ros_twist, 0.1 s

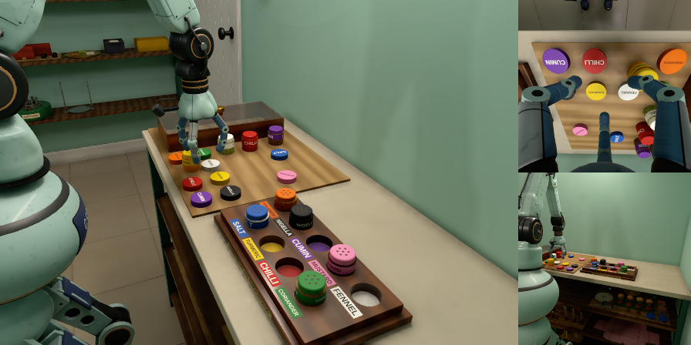R 355 79 93, 1 -1 -100, 50 87 0, 76, tips 0 -46 146, 40 23 146, -40 23 147. Base. Camera 136 -768 494, 36 81 -47, 91 -40 0

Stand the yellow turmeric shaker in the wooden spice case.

twist: {linear: {x: -0.032, y: 0.195, z: -0.006}, angular: {x: 0.00, y: 0.00, z: 0.00}}
gripper: {position: 0.076}
thumb: {thumb_x: 0.000, thumb_y: 0.000, thumb_z: 0.000}
index: {index_x: 0.000, index_y: 0.000, index_z: 0.000}
middle: {middle_x: 0.000, middle_y: 0.000, middle_z: 0.000}
cmd_vel: {linear: {x: 0.000, y: 0.000}, angular: {z: 0.00}}
